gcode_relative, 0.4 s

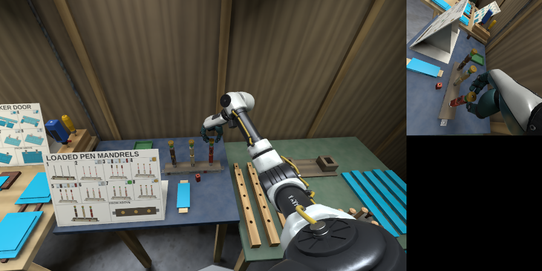R 537 -406 1007, 0 -1 -100, 74 68 0, 26, tips 14 26 124, 24 67 125, 6 67 125, -10 42 56, -22 42 51. Base. Head -33 41. Camera 63 -52 1557, 63 -41 -67, -55 -84 0

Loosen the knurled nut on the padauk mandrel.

G91 G1 X-0.2 Y0.4 Z0.1 A0.3 B0.1 C-42.8 S27.5
M100 (middle) 0.0 1.1 0.0
M100 (ring) 0.2 -1.5 7.3
M100 (little) 0.4 -2.1 6.0
